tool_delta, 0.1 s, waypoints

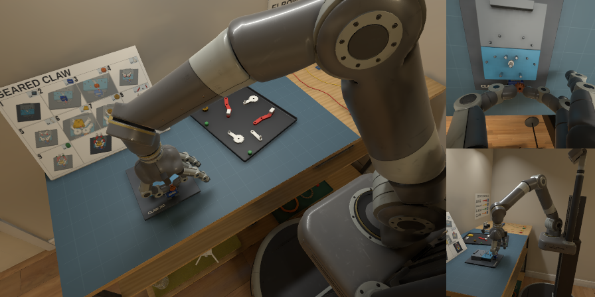R -171 620 329, 6 100 4, 86 -7 51, 9, tips 0 -18 158, 30 96 176, 0 14 160, -30 95 176. Base. Camera 1474, -3 80 60, 100 4 0

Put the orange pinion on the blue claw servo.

R500500506499500500491t500507496i500501500m500488494r500500500 B500500500
